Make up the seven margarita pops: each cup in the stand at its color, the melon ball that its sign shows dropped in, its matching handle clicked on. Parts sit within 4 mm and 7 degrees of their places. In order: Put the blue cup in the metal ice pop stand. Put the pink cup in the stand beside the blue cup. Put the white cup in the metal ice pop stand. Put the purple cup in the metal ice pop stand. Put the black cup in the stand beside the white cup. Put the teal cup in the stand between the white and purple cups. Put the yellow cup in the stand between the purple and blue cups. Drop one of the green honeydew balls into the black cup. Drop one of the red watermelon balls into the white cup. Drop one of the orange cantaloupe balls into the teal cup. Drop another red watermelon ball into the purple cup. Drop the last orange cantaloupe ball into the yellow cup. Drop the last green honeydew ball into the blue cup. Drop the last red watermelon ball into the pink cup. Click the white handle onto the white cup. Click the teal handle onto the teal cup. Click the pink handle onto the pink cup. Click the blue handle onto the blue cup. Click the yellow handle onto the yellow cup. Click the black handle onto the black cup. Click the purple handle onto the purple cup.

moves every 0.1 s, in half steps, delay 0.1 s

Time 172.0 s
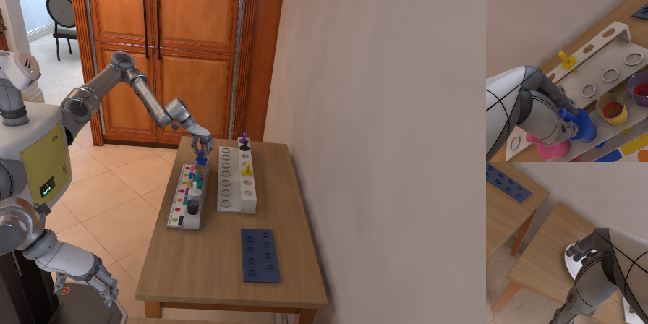C531 R429672377499600500600501495104t509490633i525612635m507613635r489613631e339643323 L473697580503600499400503499007t516464634i526440636m507441635r489453560e375622629

L497516501t499488496i498508497m500503498
L497524501t499487496i498509497m500504498
L499530502t499485495
L499534502t499485496
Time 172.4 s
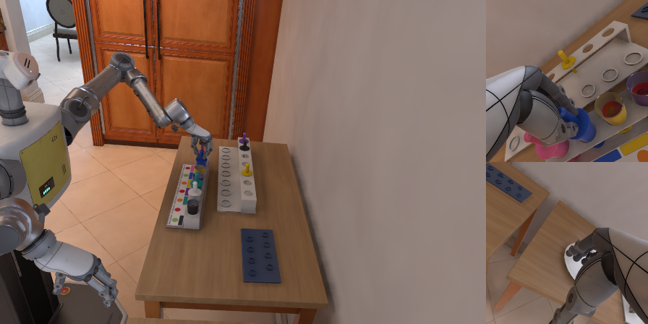C531 R428672377500600500600500495104t509490633i525612635m507613635r489613631e340642323 L473699580503600500400503499006t516464634i526440636m507442634r489453560e376623629

L497540501t501486496i497509497m500505498
Lt501486496
L498536504t501486496
L498524504t501486496
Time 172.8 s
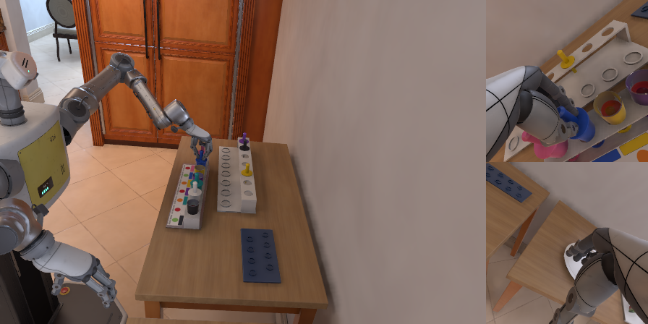C531 R428672376500600500600500495104t509490633i525612635m507613635r489613631e340642323 L472699580504600500400504499006t516463634i526440636m507442635r489453560e376624629

L499510502t501486496
L499496502t501486496
L499486502t501486496
L497484501t501486496
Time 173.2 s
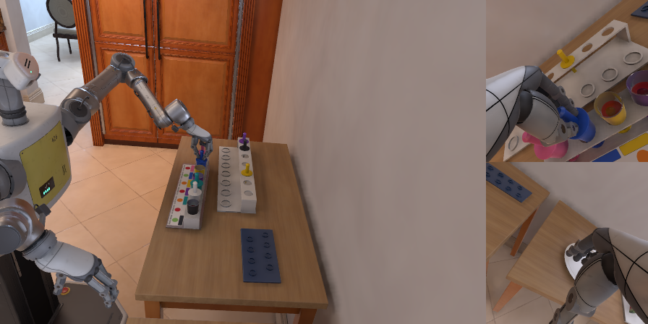C531 R428673377499600500600501495104t509490633i525612635m507613635r489613631e340642323 L473699580503600499400503499006t516463634i526440636m507442635r489453560e376623629

Lt501491497i498508497m499504498
Lt501491497
Lt501490497
Lt501490497
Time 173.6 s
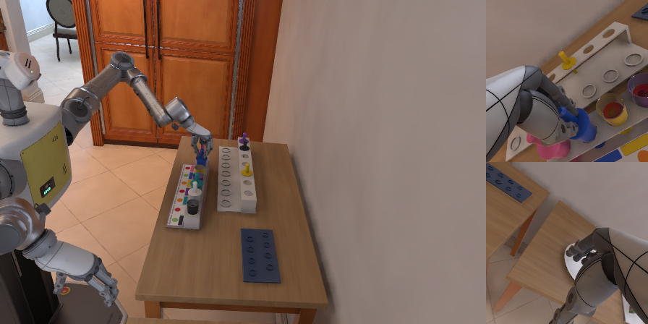C531 R428672377500600500600500495104t509490633i525612635m507613635r489613631e339643323 L473697580503600499400503499007t516464634i526440636m506442635r489453560e375622629

L497500501499500502500
L498500504494500504500
L499498506490500507500
L498498504491500505500
